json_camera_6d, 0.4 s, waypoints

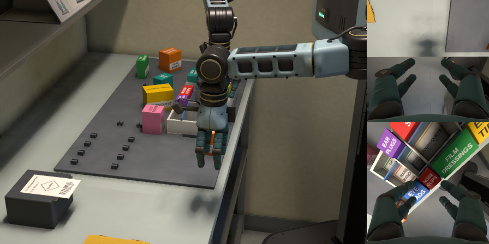R 99 -80 1720, 0 89 45, 86 -24 46, 49, tips 19 -33 131, 19 32 131, -19 32 131, -19 -33 131. L 65 76 1362, 0 90 44, 22 -43 87, 49, tips 19 33 131, 19 -32 131, -19 -32 131, -19 32 131. Base. Camera 810, 0 -89 -45
{"right": {"position": [0.099, -0.080, 1.720], "rotation": [-0.517, -0.384, 0.765, 0.856, -0.238, 0.459], "gripper": 0.049, "thumb": [0.019, -0.033, 0.131], "index": [0.019, 0.032, 0.131], "middle": [-0.019, 0.032, 0.131], "ring": [-0.019, -0.033, 0.131]}, "left": {"position": [0.065, 0.076, 1.362], "rotation": [-0.975, -0.099, 0.198, 0.221, -0.432, 0.874], "gripper": 0.049, "thumb": [0.019, 0.033, 0.131], "index": [0.019, -0.032, 0.131], "middle": [-0.019, -0.032, 0.131], "ring": [-0.019, 0.032, 0.131]}, "base": [0.000, 0.000, 0.000]}

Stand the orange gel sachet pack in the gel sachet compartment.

{"right": {"position": [0.079, -0.023, 1.604], "rotation": [-0.918, -0.179, 0.353, 0.396, -0.410, 0.822], "gripper": 0.049, "thumb": [0.019, -0.032, 0.131], "index": [0.019, 0.032, 0.131], "middle": [-0.019, 0.033, 0.131], "ring": [-0.019, -0.032, 0.131]}, "left": {"position": [0.065, 0.076, 1.362], "rotation": [-0.975, -0.098, 0.198, 0.221, -0.432, 0.874], "gripper": 0.049, "thumb": [0.019, 0.032, 0.131], "index": [0.019, -0.033, 0.131], "middle": [-0.019, -0.032, 0.131], "ring": [-0.019, 0.032, 0.131]}, "base": [0.000, 0.000, 0.000]}
